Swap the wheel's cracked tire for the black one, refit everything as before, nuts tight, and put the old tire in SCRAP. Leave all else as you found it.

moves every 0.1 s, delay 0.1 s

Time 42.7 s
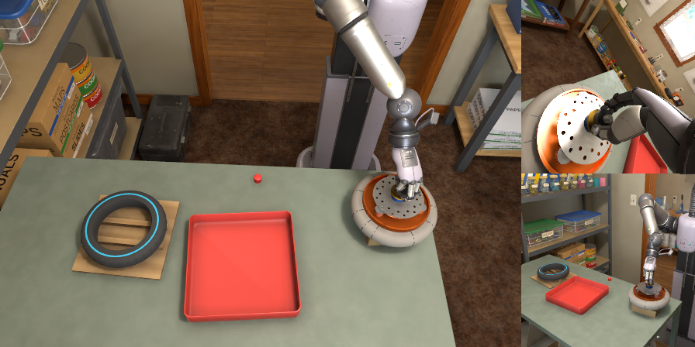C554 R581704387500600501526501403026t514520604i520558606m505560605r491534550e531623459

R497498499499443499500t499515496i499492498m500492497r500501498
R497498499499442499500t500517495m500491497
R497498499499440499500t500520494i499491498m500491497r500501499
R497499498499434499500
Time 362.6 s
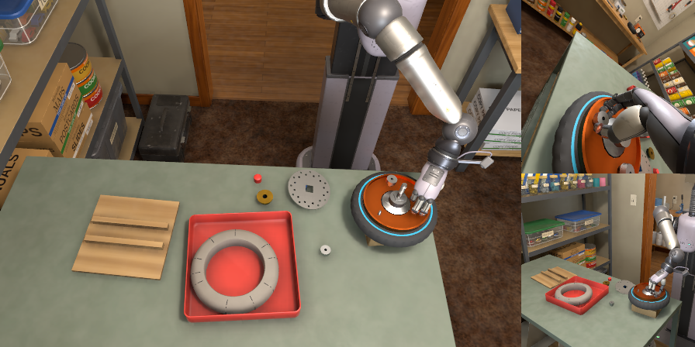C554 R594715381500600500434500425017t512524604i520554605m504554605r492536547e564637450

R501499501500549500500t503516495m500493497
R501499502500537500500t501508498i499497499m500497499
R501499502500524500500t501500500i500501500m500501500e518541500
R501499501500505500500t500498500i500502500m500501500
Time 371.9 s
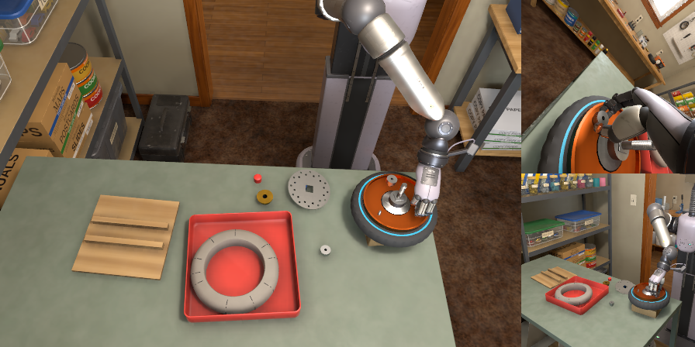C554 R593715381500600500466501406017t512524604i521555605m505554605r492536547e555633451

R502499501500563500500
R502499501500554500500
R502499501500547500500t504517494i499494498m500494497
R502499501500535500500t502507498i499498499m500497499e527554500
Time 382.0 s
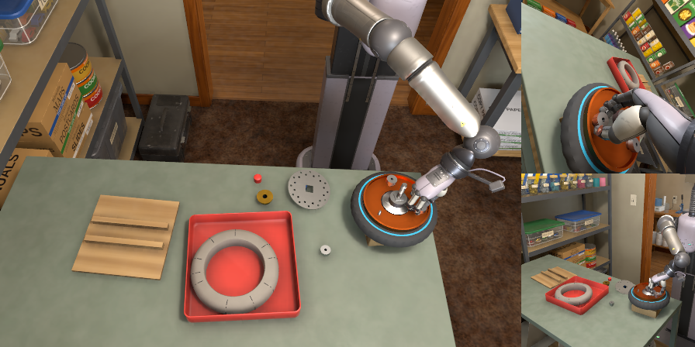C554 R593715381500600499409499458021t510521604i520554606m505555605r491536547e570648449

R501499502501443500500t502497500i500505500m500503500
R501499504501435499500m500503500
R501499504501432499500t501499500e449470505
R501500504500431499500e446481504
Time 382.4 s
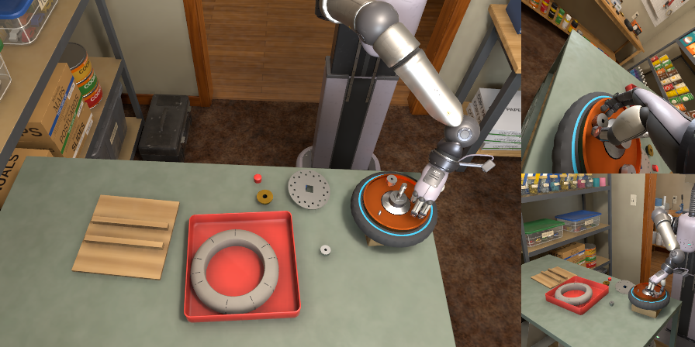C554 R593715380499600500447500415028t512518605i520559606m506558605r491536547e561638449

R502500503500431499500r500500501e444494501
R502499503500433500500t500506500i500494500m500496501r501497509
R501499502500438500500e445520497
R501499501499445499500i500494500m500495500e448534495
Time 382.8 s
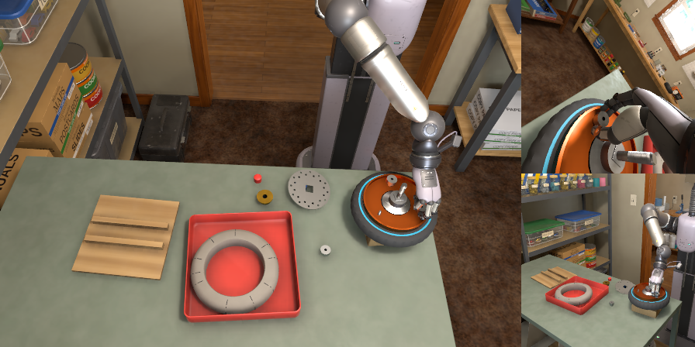C554 R594715381499600501518501402024t513520605i520557606m506557606r492534552e544634450

R500499500499460499500i500498499m500498499
Rt500505499i499496499m500496498r500501500
R501499501499504500500t500513496i499493498m500494497r500500498e512486503
R501499501500525501500t500514496m500494498e539464507
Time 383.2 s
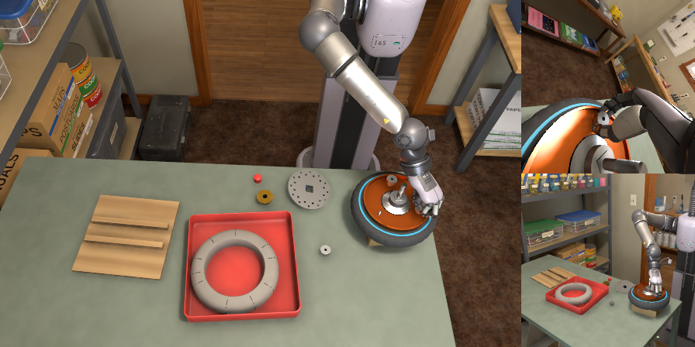C554 R594715381500600500556500417020t514522605i520555606m506555605r492534555e531643449

R501498501499529501500r500500497
Rt500514496i499493498m499493498
R499498500499510500500t502516495i499493498m499492497r500500498
Rt504514496r500500498
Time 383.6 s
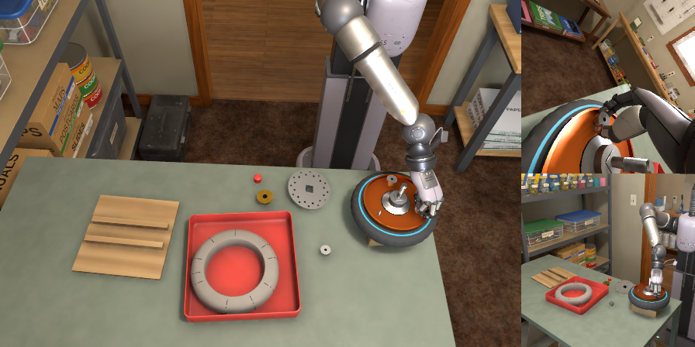C554 R594715381500600500534500406018t511524604i520553605m505555606r492534552e541633450

Rt504513496i499495498m500493497r500500498
Rr500500498
R500498501500501500500t503515495i498493497m500493497r500500498
R500498501500511500500t503521493i498490497m499490496r500500498
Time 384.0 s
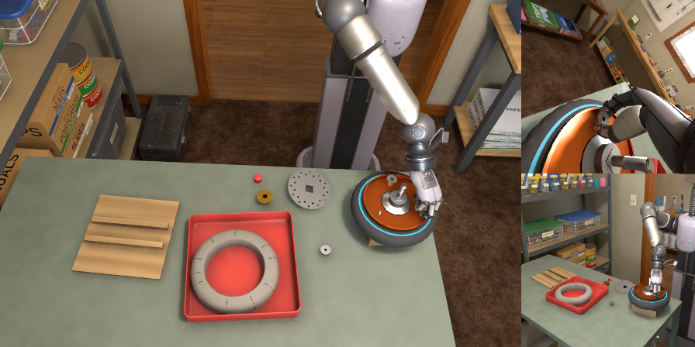C554 R594715381500600500532500405018t512524604i520554605m505555605r492534550e542632451

R501498501500524500500t503522492i498489497r500501498
R501498501500534500500t503523492i498488497m500489496e535490505
R501498501500538500500i498488496
R500498501499530500500
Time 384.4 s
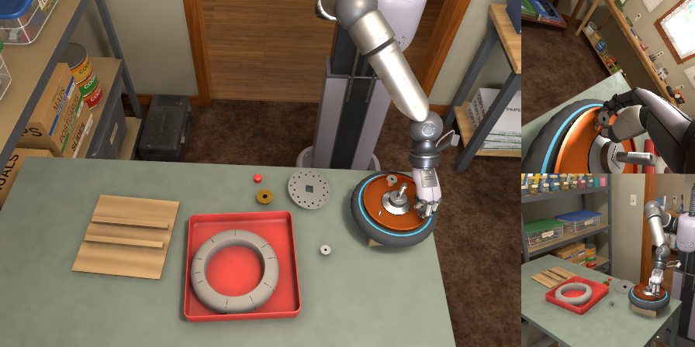C554 R594715381500600500508500400017t511524604i520553605m505554605r492535548e548630452

Rt505519494i498491497m499490496r500501499
Rt506516495i498493498m499491497
hold
R500499501
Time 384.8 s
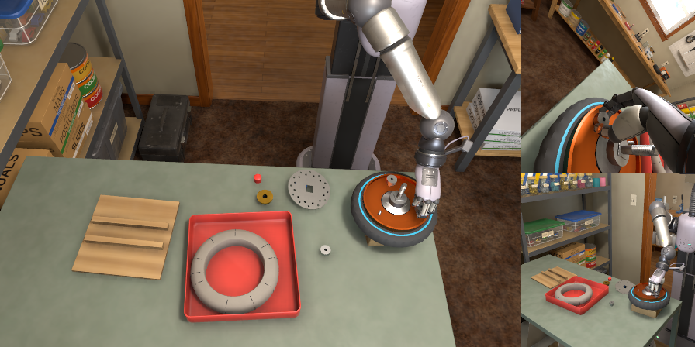C554 R594715381500600500487500401017t511524604i520553605m505555606r492536547e555629453

Ri498491497
R500499501500501500500t504515495i498492497m500492497
R500499501500511500500t504514496m500493497
R500499501500524500500e515506499
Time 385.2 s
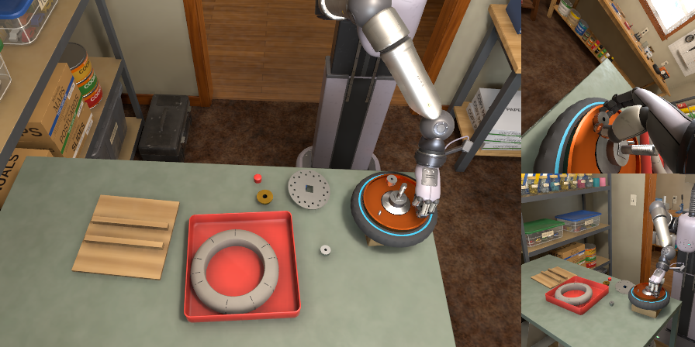C554 R594715381500600500487500401017t512524604i520553605m505554606r492536547e555629453

R501499501500534500500t505519494i499491497m499491496
R501499501500538500500t505521493i498490497m499490496
R501498501500530500500t506522492
hold
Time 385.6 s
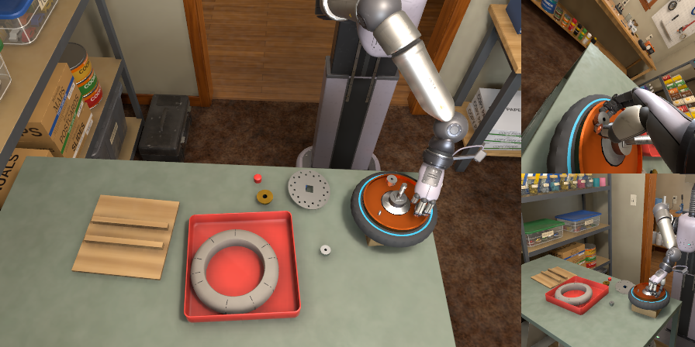C554 R594715381500600500454500411017t511524604i520553605m505554605r492536547e561632452

Rt507521493
Rt507519493
R500499502
Rt507517494i499492497m500491496
Rt507516495m500492497
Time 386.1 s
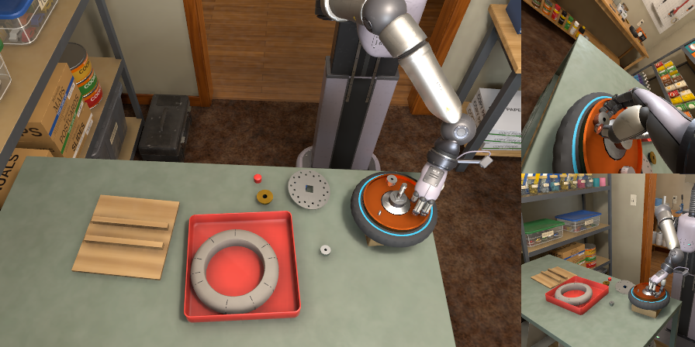C554 R594715381500600500445500416017t511524604i520553605m505554605r492536547e564634452

hold
Rt507518494m500491496
R500498501
Rt508519493i498490497m500490496
R499498501t508521492m500489495
Rt508522492i497489496
hold
Rt507521492m499489496
hold
R500498502t508520493i498490497m499490496
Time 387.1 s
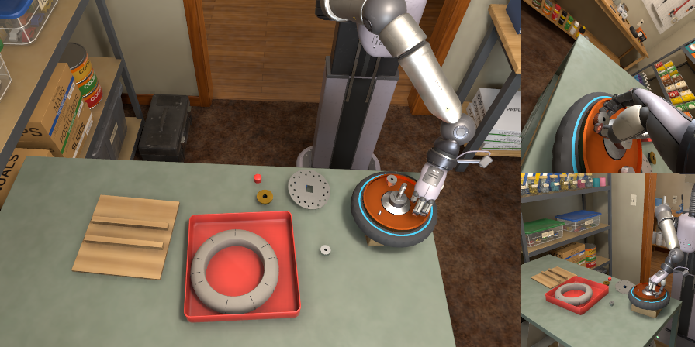C554 R594715381500600500446500416017t512524604i520552605m505554605r492536547e564633452

Rt504511497i499495498m500494498
Rt500501500i500499500m500499500
Rt500499500i500501500m500501500
Rt500498500i500502500m500503500
Rt501497500i500503500m500504500
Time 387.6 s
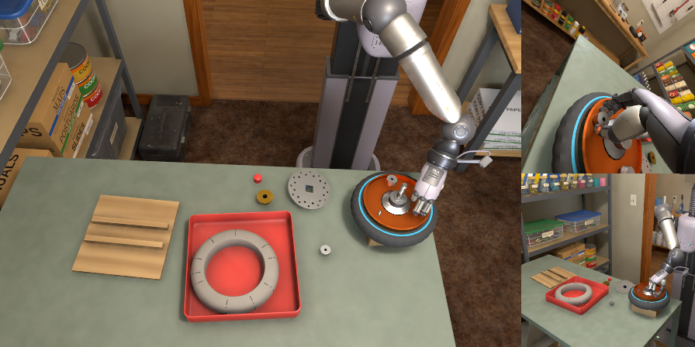C554 R594715381500600500445500416020t511522604i521554606m505555606r492536547e564633452

Rt500496500i500503500
Rt500497500i499503500
Rr500499502
Rt501500500i500502500m500500499r500499504
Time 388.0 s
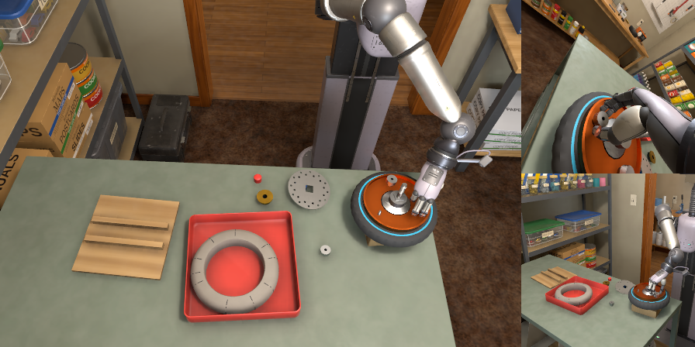C554 R594715381500600500445500416027t511519604i520558606m505559606r492536547e564633452

Ri500501500r500499505
Rr500499505
Rr500499504
Rt500505500i500494500m500496500r500500503
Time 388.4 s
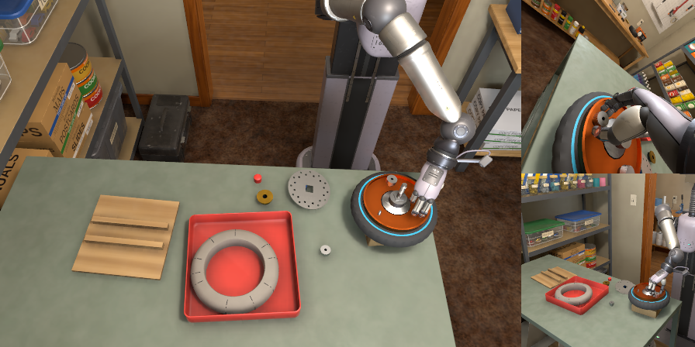C554 R594715381500600500445500416028t512519604i520559606m505559605r492534552e564633452

R500499502r500500502
Ri500495500m500496500
Rt500504500i500499499m500496500
Rt501510498i499493498m500496499r500500499
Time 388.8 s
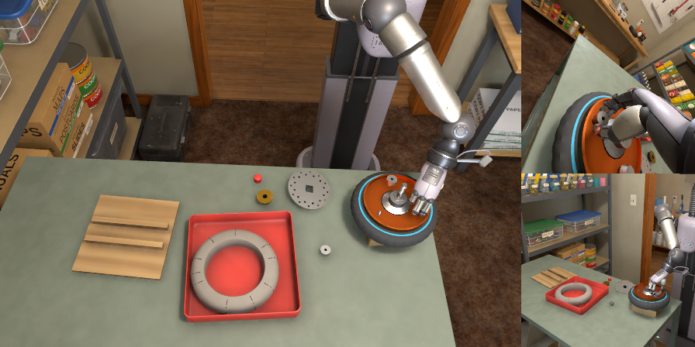C554 R594715381500600500445500416020t512523604i520556606m505556605r492534555e564633452

Rt502522492i498487495m500490495r500500498
Rt503524490i498485495m500489494r500500497
Rt502520492i498487496m500490496
Rr500500498
Rr500500498
Rr500500498
hold
Rt502519493m499491496r500500498
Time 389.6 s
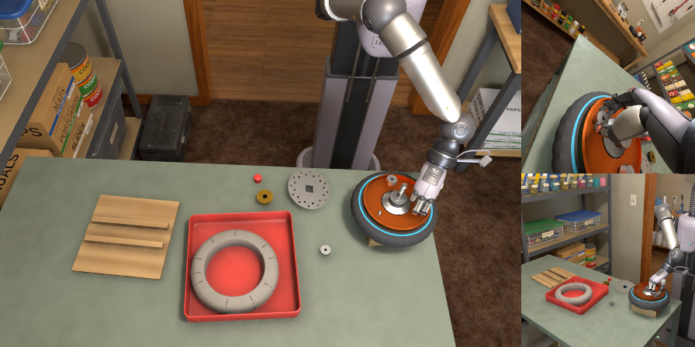C554 R594715382500600500445500416017t512525604i521554605m506555605r492534550e564633452

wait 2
R500499501500513500500t502518493i498488496r500501498
R501499501500525500500e511519493
R501499501500536500500
R501499501500538500500t504519493r499501499e513534490
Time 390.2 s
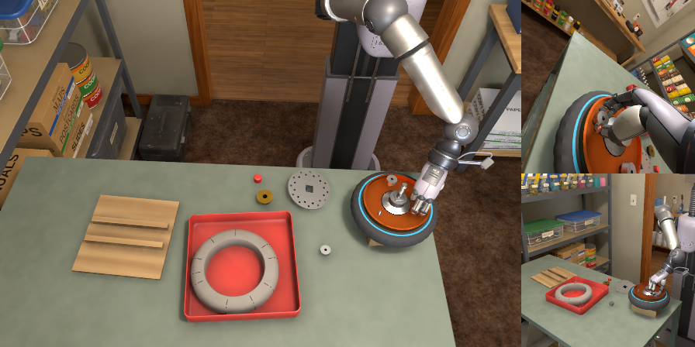C554 R594715381500600500437500422017t511525604i521554605m505555605r492535548e566635452

R500499502500529500500t507522492i497489496m500490496
Rt509525490i497488495m499487494r500501500
Rt511528488i496486495m499485494
Rt511529487m499485493
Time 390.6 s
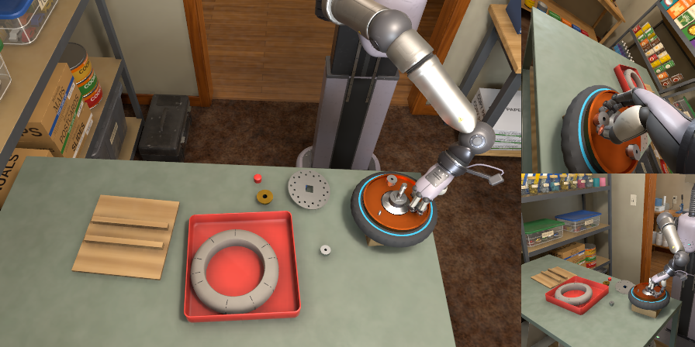C554 R594715381500600500415500447016t508525603i521552605m505556605r491536547e569643450

hold
Rt511527488m500487494
Rt508520493i498488496m500491496
Rt503507498i499496499m500497499
R500498501t500499500i500501500m500501500
Rt500498500i500502500m500502500
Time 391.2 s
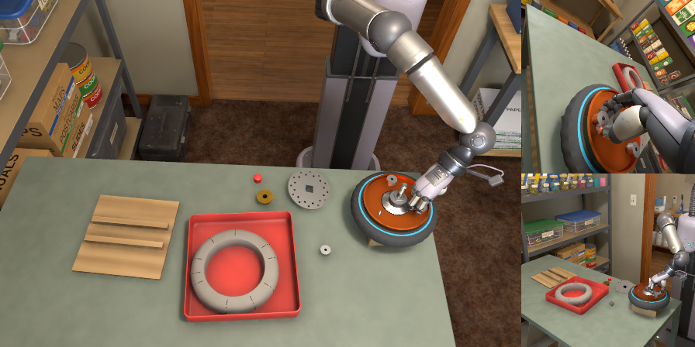C554 R594715381500600500414500449017t508525603i521554606m505555605r492536547e569644449

Rt500497500i500503500m500503500
Rt500497500i500503500m500503500
hold
Rt502498500i499502499m500501500r500499503
Rt503498501i499501500r500498505
R500498501t503498501r500498506
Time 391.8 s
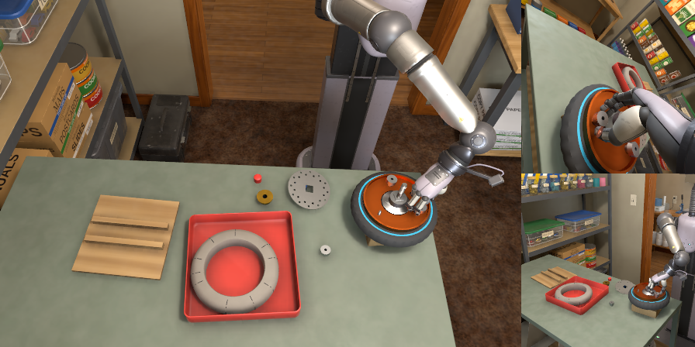C554 R594715381500600500414500449026t509521603i521559605m505559605r492536548e569644449

R500495501i500501500m500501500r500499505
R500485501t502499501
R498475500500499500500t501500500r500500502
R491471499500497500500t501500500
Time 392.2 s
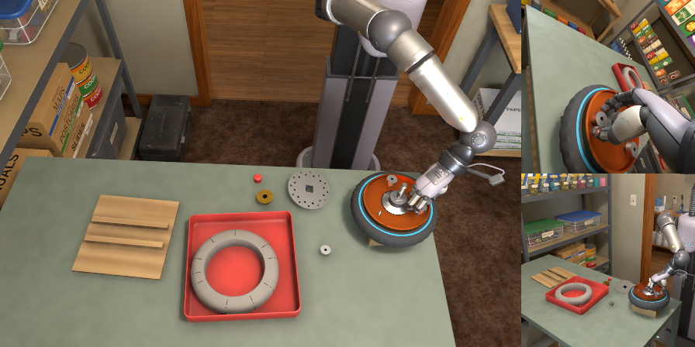C554 R594713381500600500414500449029t512519605i520560605m505560605r492534554e569643450

R483472497500496500500
R471480493500494500500
R459489489500493500500e468485499
R446500485500491500500e460489497
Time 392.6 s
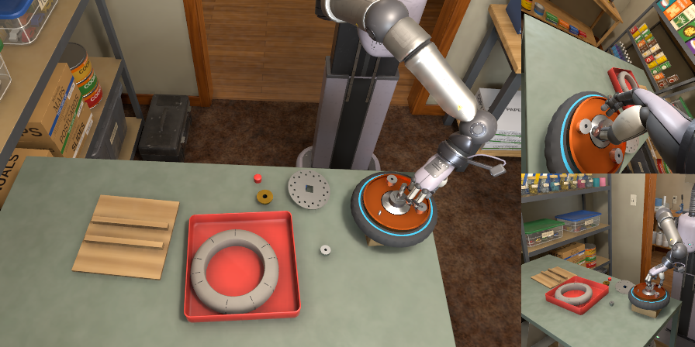C554 R589705380500600500416500446029t512519605i520560605m505560605r492534555e565637451

R437510483500489500500e455494496
R430520481500488500500e453500496
R427528481500487500500e453507496
R428535481500487500500e455515495
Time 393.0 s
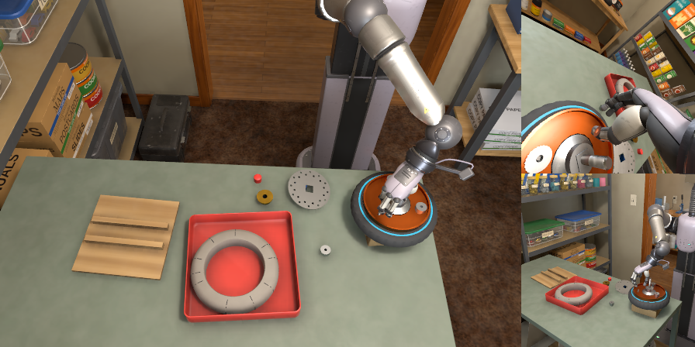C554 R571707375500600500422500437029t512519605i520560605m505560605r492534555e552634450

R431539482500487500500e459520495
R439542484500488501500e465525495
R449541487500489501500
R465538492500492501500
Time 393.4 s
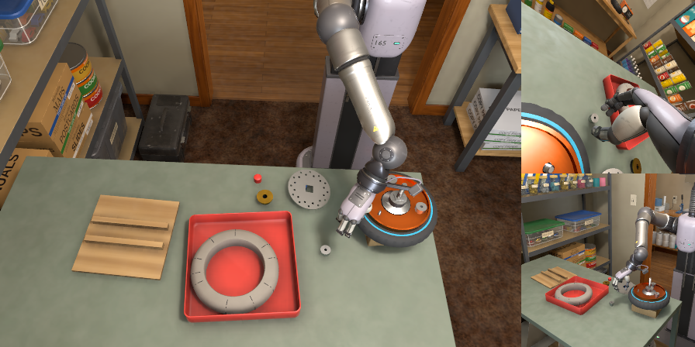C554 R549719368500600500432500427029t512519605i520560605m505560605r492534555e539640448

R478532495499494500500
R490524498
R496516499
R499510501
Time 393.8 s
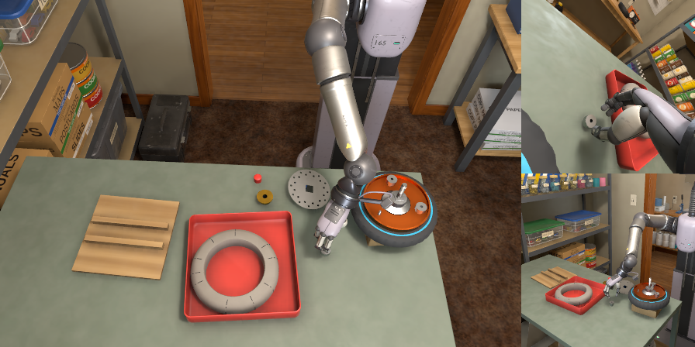C554 R540730366500600500438500421029t512519605i520560605m505560605r492534555e534647447

R501506501
hold
hold
hold
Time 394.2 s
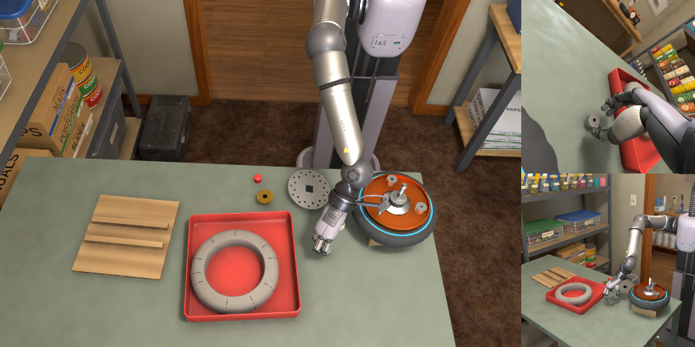C554 R539733366500600500438500421029t512519605i520560605m505560605r492534555e534649446

R501499501
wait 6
R501505499
R500512498
R500517499
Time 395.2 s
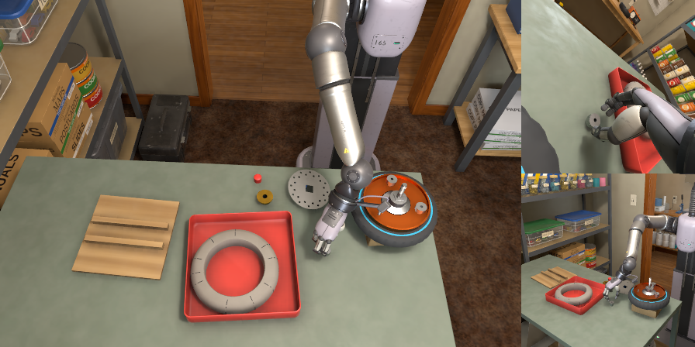C554 R539734365500600500438500421029t512519605i520560605m505560605r492534555e535649446

R500518499
R500513500
R501507501
hold
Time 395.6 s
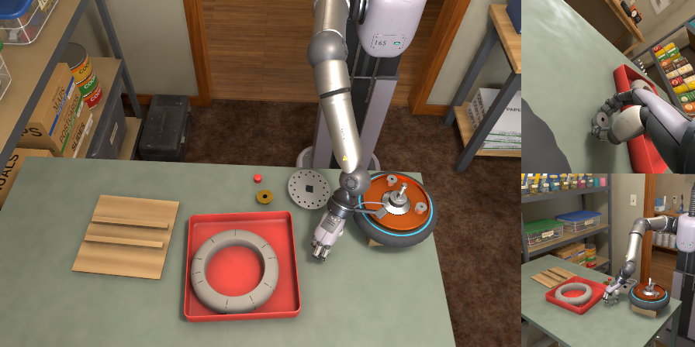C554 R539739365500600500438500421029t512519605i520560605m505560605r492534555e536653445

Rt500504500i500496500m500497500
Rt500505500m500496500
Rt500505500i500495500
Rt500505500i500495500m500496500
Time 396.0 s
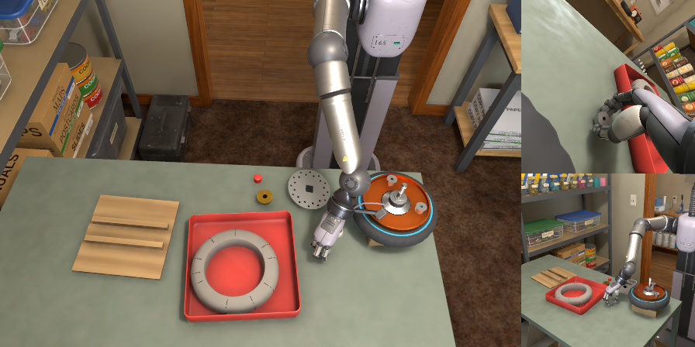C554 R539740365500600500438500421022t513522605i520557605m505557605r492534555e536654445

Rt500500499i500498500m500498500
Rt501507498i499498499m500498499r500500499
Rt502515495i499495498m500495498r500500498
Rt502520494i499492498m500492497r500500497
